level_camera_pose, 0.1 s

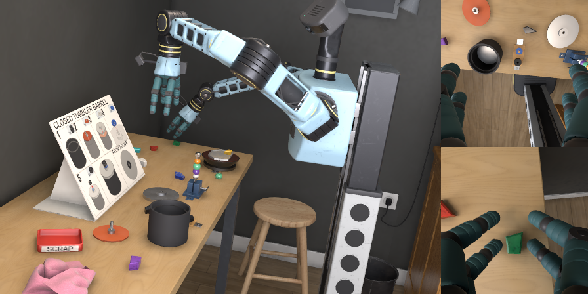R -112 664 2323, -51 84 15, 29 1 96, 29, tips 19 -23 131, 19 23 131, -19 23 131, -19 -22 131. L -109 374 1563, 0 100 0, 12 0 99, 112, tips 19 66 131, 19 -66 131, -19 -66 131, -19 66 131. Base. Camera 719, 3 29 96, 99 -12 0
R472666831449584515529501596029t500500500i500500500m500500500r500500500 L473594641500600500512500599112t500500500i500500500m500500500r500500500 B500500500

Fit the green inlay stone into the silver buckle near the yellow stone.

R472669830449585515528500596031t500499500r500499500
